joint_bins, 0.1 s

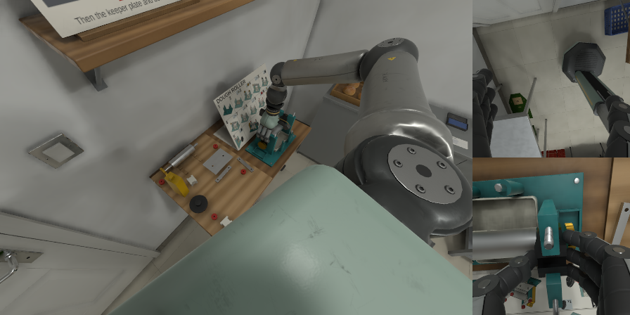R joints 93 68 -119 89 -64 3 5, 475 -492 127, -1 2 -100, -26 97 2, 28, tips 0 -23 145, 23 21 147, 0 22 147, -23 22 146. L joints 21 147 -8 115 -83 57 -166, 294 468 578, 0 -2 -100, 0 -100 2, 126, tips 0 76 145, 23 -74 147, 0 -74 147, -23 -74 147. Torso joints 932. Base. Head -36 56. Camera 111 -43 767, 45 -32 -83, -59 -81 0

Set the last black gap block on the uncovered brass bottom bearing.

126 127 128 127 130 128 128 26 128 128 128 128 128 128 128 128 128 128 128 128 128 128 128 128 128 128 128 255 128 128 128 128 128 128 128 128 128 128 128 128 128 128 128 128 128 128
